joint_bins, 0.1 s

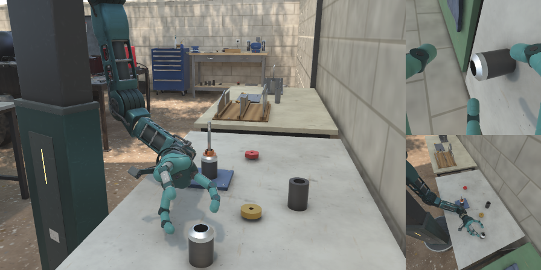R joints 99 5 69 -118 -58 -32, -147 -464 88, -60 -71 -36, 58 -8 -81, 98, tips 0 -57 152, 49 29 152, -50 29 153. Torso joints 721. Base. Camera -617 -855 419, 77 57 -28, 59 -81 -1

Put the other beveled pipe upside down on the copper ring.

128 129 126 127 127 130 169 128 128 128 128 128 128 128 128 128 128 128 128 128
